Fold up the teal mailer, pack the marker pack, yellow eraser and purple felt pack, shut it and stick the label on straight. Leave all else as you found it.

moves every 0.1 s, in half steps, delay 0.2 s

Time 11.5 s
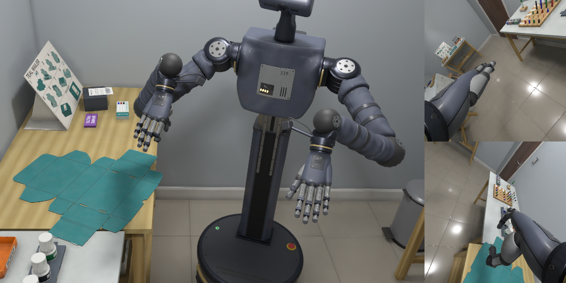C533 R468682530500600500473500404085t515516607i516578608m504654601r483645597l462623585e448695602 L570691475500600500527500596030t556396574i527356597m505346602r482355598l460379587e644680529

B560500500
B555500499
B549500499
B543500500
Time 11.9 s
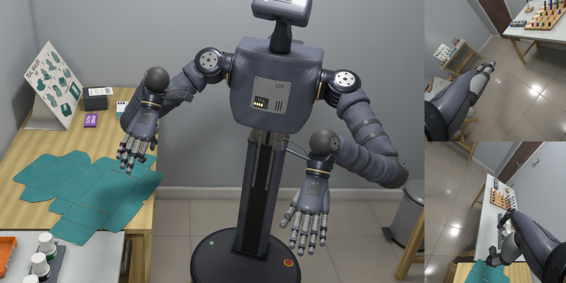C533 R460683504500600500473500404085t515516607i516578608m504654601r483645597l462623585e440695575 L562691448500600500527500596030t556396574i527356597m505346602r482355598l460379587e636680502

B537500500
B530500500
B522500500
B514500500
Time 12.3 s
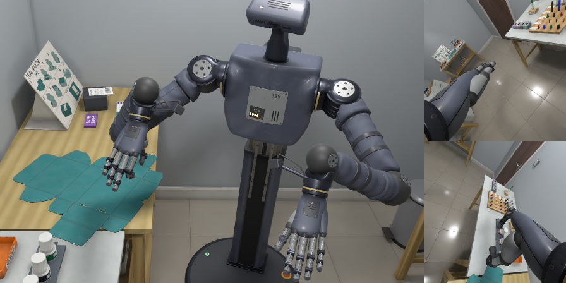C533 R455683487500600500473500404085t515516607i516578608m504654601r483645597l462623585e435695557 L557691431500600500527500596030t556396574i527356597m505346602r482355598l460379587e631680483

B507500499
B501500495
B499500488
B498500479
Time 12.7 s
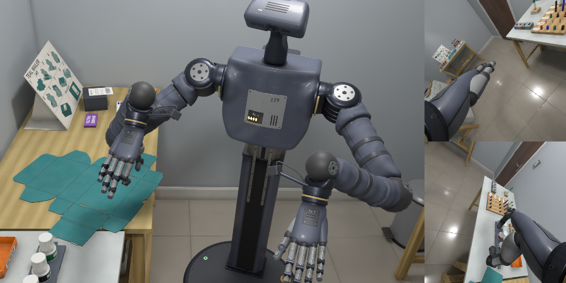C533 R454683481500600500473500404085t515516607i516578608m504654601r483645597l462623585e433695550 L556691426500600500527500596030t556396574i527356597m505346602r482355598l460379587e629680477

R496500502 B498500470
B498500463
L497500501 B498500456
B497500449
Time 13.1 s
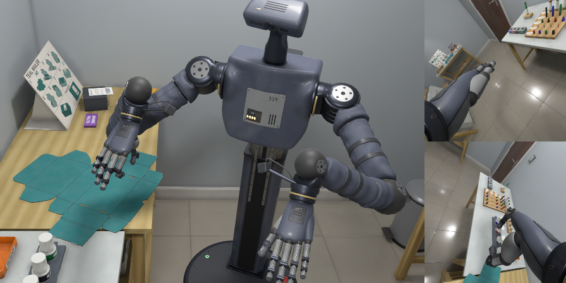C533 R448682490500600500467500406085t515516607i516578608m504654601r483645597l462623585e432695557 L546691427500600500533500594030t556396574i527356597m505346602r482355598l460379587e624680474

L499498502 B497500442
B496500436
R498500503 B496500431
L499500502 B496500427
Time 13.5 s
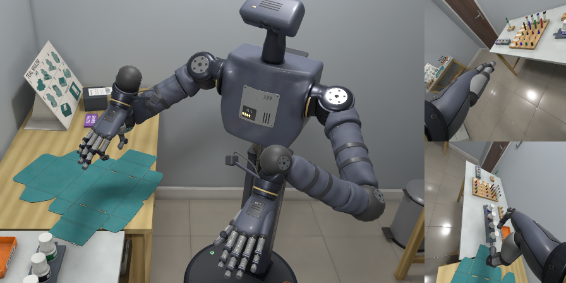C533 R435682509500600500452500412085t515516607i516578608m504654601r483645597l462623585e430695577 L522690432500600500548500588030t556396574i527356597m505346602r482355598l460379587e607680466

B496500423
L499500502 B495500420
B495500418
B495500416
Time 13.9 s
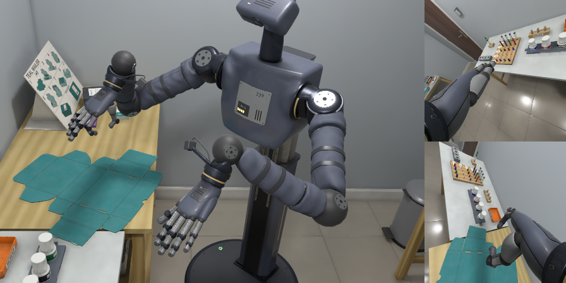C533 R422682539500600500434500425085t515516607i516578608m504654601r483645597l462623585e432695606 L490691445500600500566500575030t556396574i527356597m505346602r482355598l460379587e581680459

B495500415
B495500416
B495500418
B495500421
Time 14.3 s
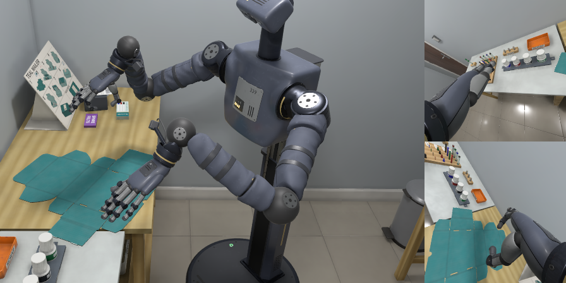C533 R416682576500600500417500444085t515516607i516578608m504654601r483645597l462623585e442695637 L459691468500600500583500556030t556396574i527356597m505346602r482355598l460379587e550680459

B495500424
B495500428
B496500432
B496500438
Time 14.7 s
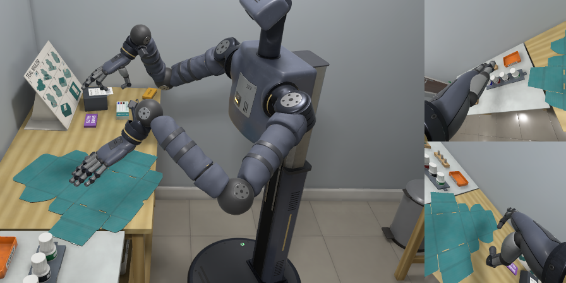C533 R419682610500600500407500464085t515516607i516578608m504654601r483645597l462623585e459695664 L435691495500600500593500536030t556396574i527356597m505346602r482355598l460379587e522680465

L501500498 B496500445
R499500497 B497500452
L502500497 B498500460
B498500468
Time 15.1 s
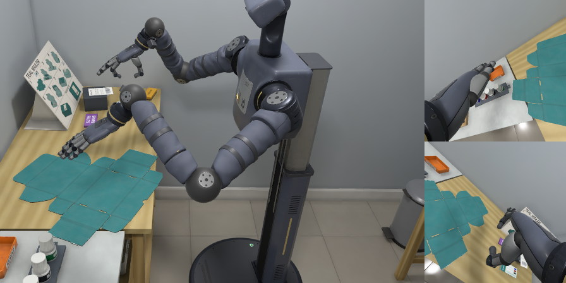C533 R427682636500600500402500481085t515516607i516578608m504654601r483645597l462623585e477695683 L422691520500600500598500519030t556396574i527356597m505346602r482355598l460379587e502680475

R499500497 L499500497 B498500476
B499500484
R499498497 L502498497
L501500496
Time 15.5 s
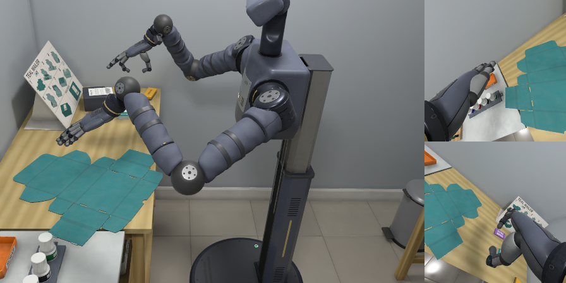C533 R433682647500600500400500490085t515516607i516578608m504654601r483645597l462623585e488695691 L418691532500600500600500510030t556396574i527356597m505346602r482355598l460379587e491680482

R499500497
hold
hold
hold
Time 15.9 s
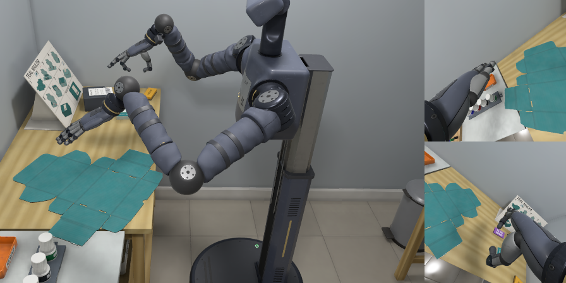C533 R433682648500600500400500491085t515516607i516578608m504654601r483645597l462623585e489695692 L417691533500600500600500509030t556396574i527356597m505346602r482355598l460379587e490680483

R502518494499500497500e509500511 L497518498499504497500
R505540486501502496500e520498523 L493542493499506494500
R506564480500502493500e531494533 L486570488500510490500
R508582474500502490500e533488537 L482588488499514487500
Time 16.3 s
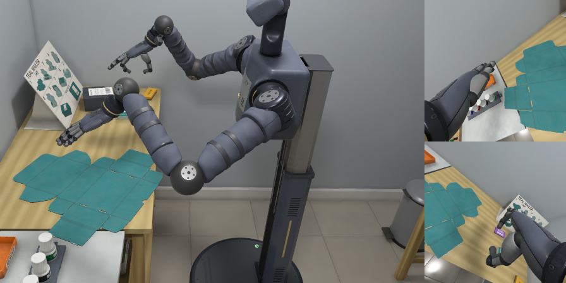C533 R433685647501600500400501491085t515516607i516578608m504654601r483645597l462623585e489694692 L417693532501600500600499507030t556396574i527356597m505346602r482355598l460379587e491681482

R510596471501504488500e528508516 L480602487499516487500
R509600470501504488500e521528495 L477604487499518487500
R508602467499504487500 L476604486499518487500
R508600467499504487500 L477606484497516486500
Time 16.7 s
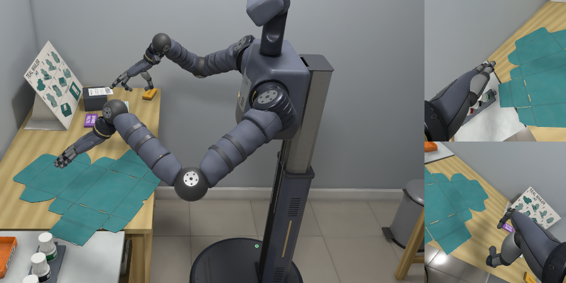C533 R435703641509600501401509494085t515516607i516578608m504654601r483645597l462623585e495694698 L413713529511599498599489497030t556396574i527356597m505346602r482355598l460379587e493686482

R508600467501504488500 L474604485499516487500
R509600470501504488500 L475604488499516487500
R509602470501502488500 L475600488499516487500
R507600468501502488500 L476594486499516487500
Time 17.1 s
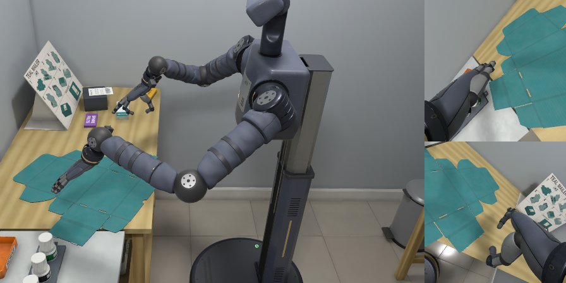C533 R437725634518598500402518496085t515516607i516578608m504654601r483645597l462623585e499703694 L408735526521598495596478484030t556396574i527356597m505346602r482355598l460379587e493691487

R507596468501504488500 L481574489498512492500
R506590470500504490500 L486552493499508494500
R506572477500502493500 L493526496
R505550486501502496500
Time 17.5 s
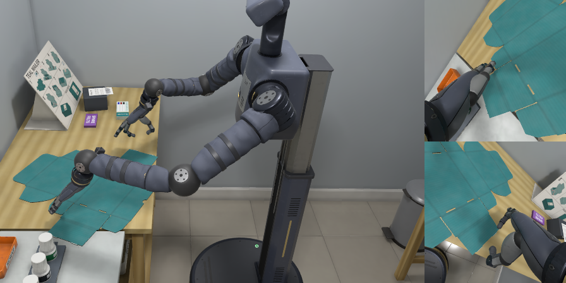C533 R439746628528596500404528499085t515516607i516578608m504654601r483645597l462623585e502710687 L404754524529595492592470475030t556396574i527356597m505346602r482355598l460379587e488694496

R503524492
R502508497
R500500500500500500500
hold
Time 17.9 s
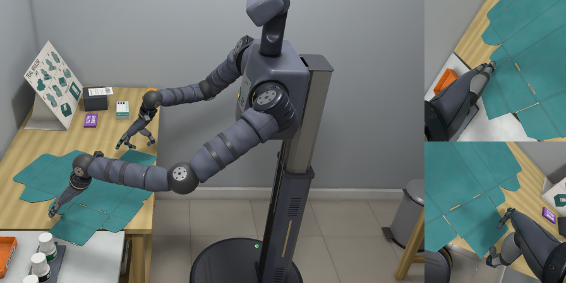C533 R440756625530595500405530500085t515516607i516578608m504654601r483645597l462623585e503714683 L404756523530595492592469474030t556396574i527356597m505346602r482355598l460379587e487694499

hold
hold
R500514500 L499514502
R500530500 L499530502
R500538500 L499538502
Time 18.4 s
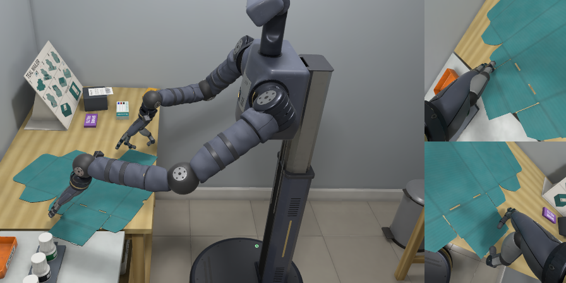C533 R440756625530595500405530500085t515516607i516578608m504654601r483645597l462623585e503714683 L403756523529595492592470474030t556396574i527356597m505346602r482355598l460379587e487694498

R499534502 L499534502
R501530503 L499530502
R502524501 L501524498
R500514500 L501514498
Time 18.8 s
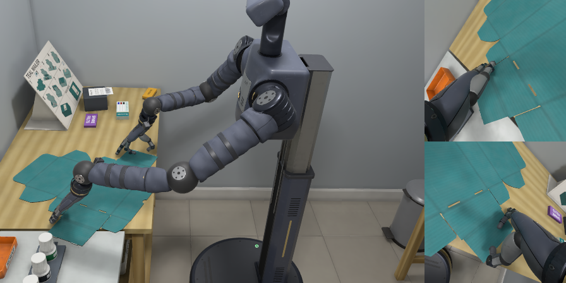C533 R440763625531595500405531500085t515516607i516578608m504654601r483645597l462623585e505716683 L403763524530595492592469474030t556396574i527356597m505346602r482355598l460379587e487696502

Rm501498502 L502508501m499501501
Rm502497504
Rm502495506 Lm499502502
Rm503495507 Lm500502502
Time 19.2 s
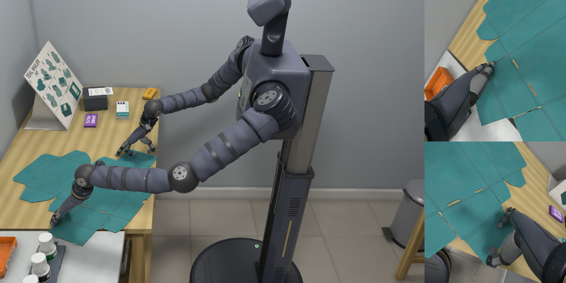C533 R440765625529596500404529500085t515516607i516578608m504655600r483645597l462623585e506716682 L403765524528596492592471474030t556396574i527356597m505345600r482355598l460379587e487696503

Rm503494506 Lm500502502
Lm500502503
Rm502498501
Rm501498502 Le499508516
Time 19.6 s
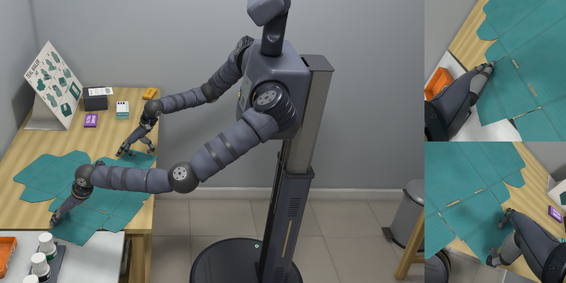C533 R439765625528596500404528500084t515516607i516578608m505653603r483645597l462623585e506716682 L403765524528596492592471474030t556396574i527356597m504346600r482355598l460379587e487697503

R503506499 Lm500502503l500498497e503516524
Rm500498503 Lm499502502e502518526
Rm500497504 Lm500501501
Rm500496505 Lm499502502e497506515
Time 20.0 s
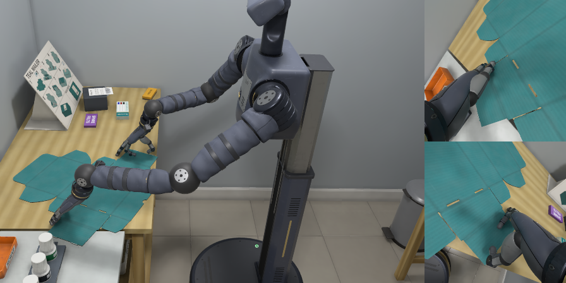C533 R440765625529596500404529500085t515516607i516578608m505654601r483645597l462623585e506716682 L403765524528596492592471474030t556396574i527356597m505346602r482355598l460379587e488699505

Rm500495506
Rm500495506
Rm501494506 Lm500501500
Rm501497503 Lm500500499
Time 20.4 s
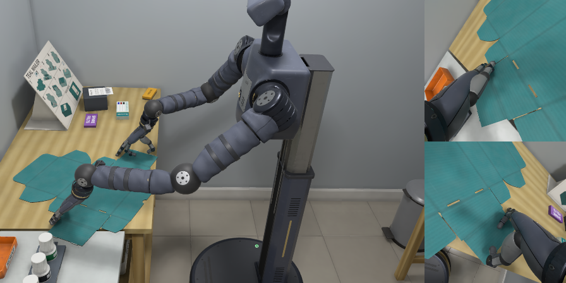C533 R440765625528596500404528500084t515516607i516578608m504654602r483645597l462623585e506716682 L403765524527596492592472474029t556396574i527356597m504348603r482355598l461379587e489701507

R503506502m501500500 L504506498
R513504502499498494500m502499500 L514504493m501500498
R527502506499494494500m502499501 L528504490m501500498
R534500528501486496500m502498502 L548502494499496494500m501499497
R537500549501478496500m500495505 L562502501499494494500m500499496
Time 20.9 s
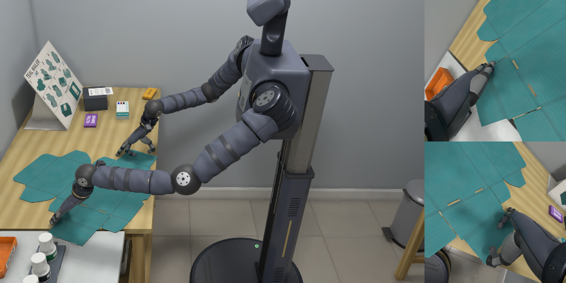C533 R441765625529596500404529500085t515516607i516578608m504655600r483645597l462623585e507716683 L404765524527596492592471474029t556396574i527356597m504347603r482355598l461379587e490702506

R536500553501474496500m498493508 L570504504499492494500m500498495
R531502543499476497500m495492509 L569502505499492497500m500498495
R519504525499486497500m494495506 L567502504499492497500m500499496
Rm494495506 L567500504499492497500m500501500
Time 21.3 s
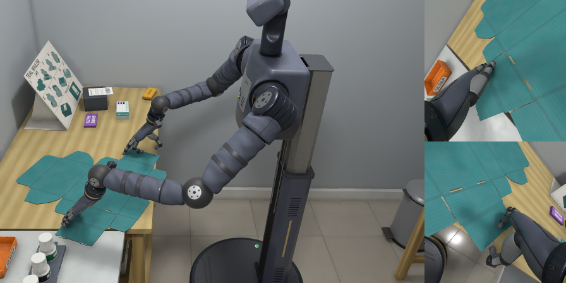C533 R448765633529595505406530486085t515516607i516578608m506654601r483645597l462623585e513712693 L415765523529595493593470477030t556396574i527356597m504345599r482355598l461379587e500708498

L566500506501492498500m500501501
Rm497496505 L563502507501492498500m500502503
Rm500496505 L560502507499494497500m500502503
Rm502496504 L558502510499494497500
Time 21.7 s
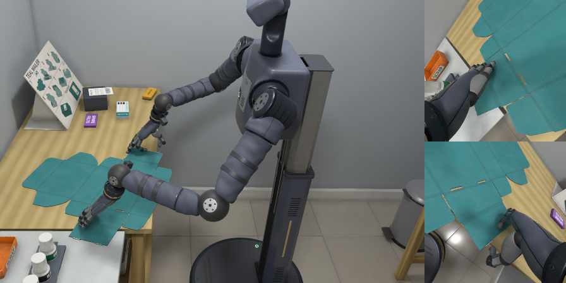C533 R450765636529596506407529479084t515516607i516578608m502653602r483645597l462623585e515710697 L430765525529595495594470483031t556396574i527356597m504344596r482355598l461379587e512713491

Rm504501498 L558502510499494497500m501502504
R502504501m505504495 L558502510501494498500m501503505
Rm505504495 L558502508501494498500
Rm504504495 L558502508499494497500m500503505
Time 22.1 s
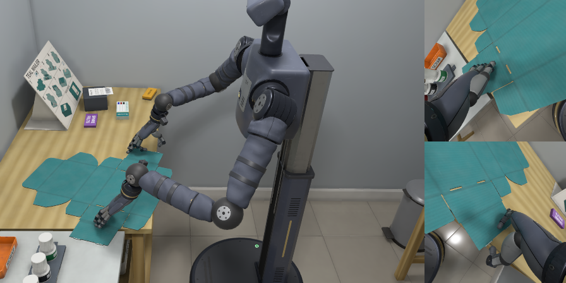C533 R450765637528596506406529480084t515516607i516578608m504653603r483645597l462623585e515710697 L442765527530595496595470488031t556396574i527356597m504343596r482355598l460378587e522716487

Rm501504495 L552504509499494497500m500503505
R498498499m498504495 L542500506499494497500
R496482499m494503495 L522482503m500505507
R488466499m495499502 L506464502501502498500m500507509
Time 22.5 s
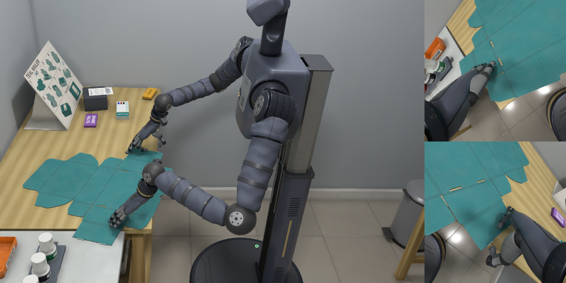C533 R450765637530595506407530480087t515516607i516578608m508658596r483645597l462623585e515710696 L454765529529596497595471492031t556396574i527356597m504343597r482355598l460378587e531717484

R463462497499496504500m498498504 L514464515504514505500m500504504
R435470492497492508500m501498503 L534480528508524510500m500500499
R416486489496488509500m502498503 L551498535510530514500
R402500487495488511500 L556508538510532517500m500497497
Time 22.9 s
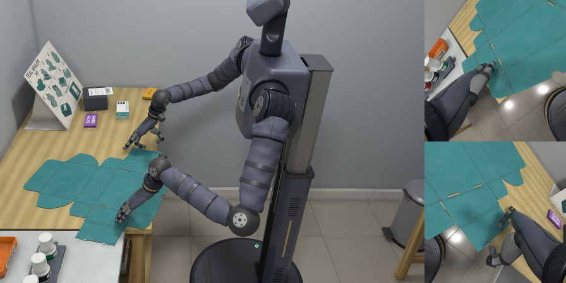C533 R446760636529596506407529479087t515516607i516578608m503659596r483645597l462623585e512709696 L458759530528596498595472489028t556396574i527356597m505349606r482355598l460378587e533716482

R398508487497488512500 L555516540510534517500
R397508488495488514500 L552518540510534517500
R397510488495486514500 L551518542512534515500
R397510488495486514500 L549516542512534515500
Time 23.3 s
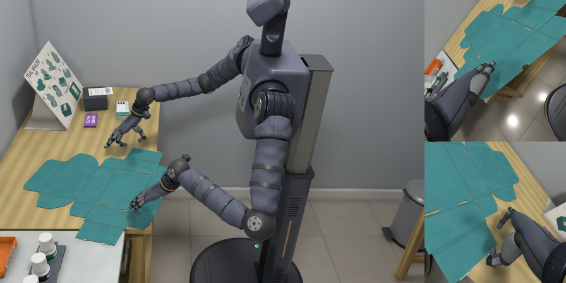C533 R426759634521598506407522470086t515516607i516578608m505657598r483645597l462623585e501709688 L469760538516599499593485465030t556396574i527356597m505346602r482355598l460378587e544714477

R398508487495488514500 L546516543510534517500
R400508488495488514500 L543518544510532517500
R401510489495488514500 L542518545510532517500
R409510489495488514500 L539518546510534517500
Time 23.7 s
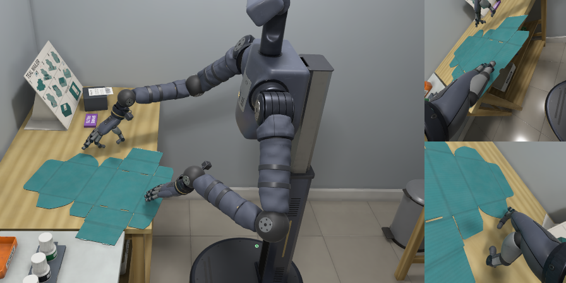C533 R404761631512599504409513460086t515516607i516578608m505657598r483645597l462623585e489707677 L479764548504600504582499442030t556396574i527356597m505346602r482355598l460378587e552712474

R428506492497492512500 L536516546510534517500
R448504494499494509500 L532516546510530514500
R473504497 L525512538509524511500
L517508528506518509500
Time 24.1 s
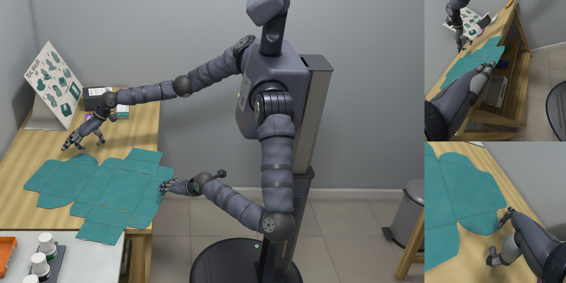C533 R384762628504600501412504453086t515516607i516578608m505657598r483645597l462623585e478702664 L487768558493599512564513424030t556396574i527356597m505346602r482355598l460378587e555710473

R501500503 L510504514
L504500505502502501500
hold
L498500499
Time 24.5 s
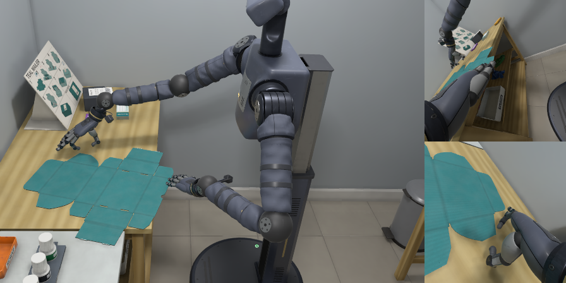C533 R381763628502600501413502451086t515516607i516578608m505657598r483645597l462623585e476700661 L491770564489598517552520417030t556396574i527356597m505346602r482355598l460378587e554711473

hold
hold
hold
R517498500501504498500 L486496488498494496500
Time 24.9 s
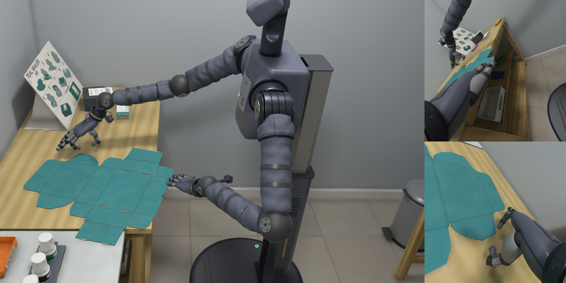C533 R381763628502600501413502451086t515516607i516578608m505657598r483645597l462623585e476700661 L491769564489598518552521417030t556396574i527356597m505346602r482355598l460378587e553710473

R539494500501508496500 L468492476496488492500
R564492502501510491500e541524557 L449486461492482490500
R581490502502514489500e547524563 L434482451490476486500
R594490501503518488500 L422480445488470485500
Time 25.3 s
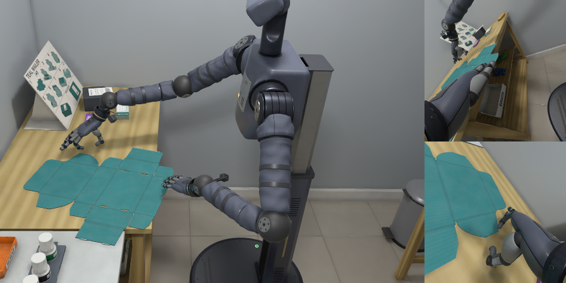C533 R387762628504600501411504455086t515516607i516578608m505657598r483645597l462623585e479702665 L486768561492598515558517420030t556396574i527356597m505346602r482355598l460378587e552710472

R599488500505518486500 L415480443487468484500
R601486501503520485500 L414478442488470482500
R601488501503520485500 L412476445488470482500
R601488501503520485500 L410478447487470484500
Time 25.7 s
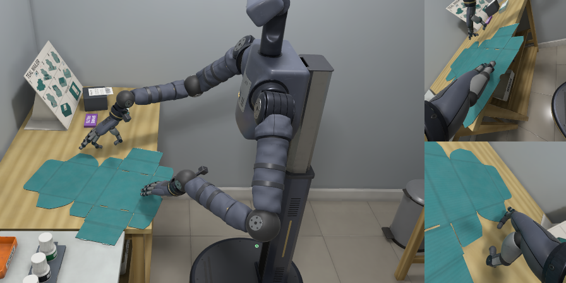C533 R407759628512599503407513467086t515516607i516578608m505657598r483645597l462623585e489707678 L470764548501600506575503434030t556396574i527356597m505346602r482355598l460378587e545711473

R598488501503520485500 L409480448488470485500
R598486501504520483500 L407480449488470485500
R597490500506518485500 L404478449487470484500
R580506499503516488500 L403480451487470484500
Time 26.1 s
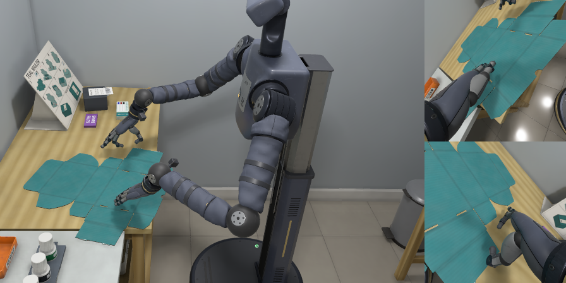C533 R429757629522597503404523482086t515516607i516578608m505657598r483645597l462623585e500710686 L451760536514599499587487452030t556396574i527356597m505346602r482355598l460378587e531711476

R559526499502512489500 L406484453488472485500
R533538501 L419498462489476488500
R512542501 L436516469491480492500
R503538499 L466534482495490497500
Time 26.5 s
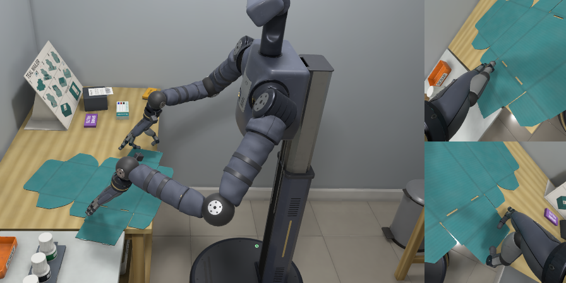C533 R445759629530595502405530493086t515516607i516578608m505657598r483645597l462623585e508713689 L431756526527596495593473474030t556396574i527356597m504346602r482355598l460378587e513709484

R501528498 L490542493498498499500
R503516499 L503540499
Rm500500499 L506532499
R508506498m500501499 L511518498
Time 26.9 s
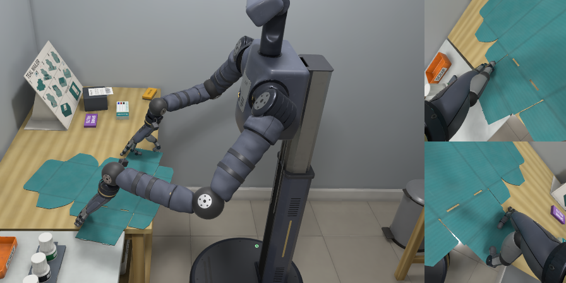C533 R445766629530595502405530492086t515516607i516578608m504657597r483645597l462623585e510714688 L425763523531595494593469481030t556396574i527356597m505346602r482355598l460378587e506708489

R513504499m500502497 L521510497m500501500e518500483
R517504504501494496500m500504495 L532508500499498497500m500503503
R517502514499488497500 L540506498499496497500
R517502521499484497500m501499502 L545504501499494497500m500505506r500499499
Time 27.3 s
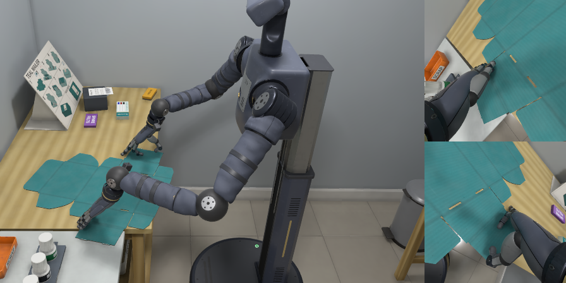C533 R447766629530596503405530492088t515516607i516578608m504660593r483645597l462623585e511715689 L428766522529596494594471481031t556396574i527356597m504343597r482355598l460378587e509709488

R513500523499482497500m501491512r499498502 L547504503499494497500m500505507r500499499
R506500516501488498500r499497503 L545504504501494496500m500504505r500501500
Rm501491512r498496504 L544504503m500505506r500501501
R502504501499500497500m500490511r500499501 L544504503499496494500m501507508
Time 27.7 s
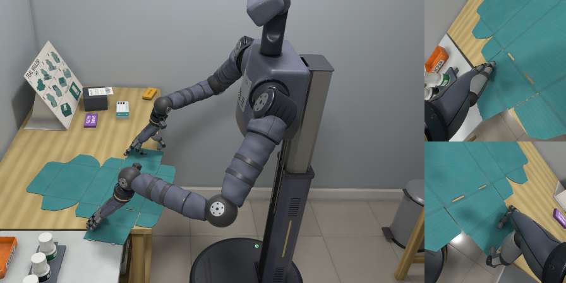C533 R450766633529595506407530481087t515516607i516578608m505659594r482645597l462623585e513712694 L436766523528596495595471485031t556396574i527356597m504343598r482354596l460378587e515710484

Rm499490511r500501499 L547506503499494494500
Rm498490511r501502498 L547506505501494496500
R503506499 L547506505501496496500m501508509
Rm498493508 L545506504499496494500m501508509
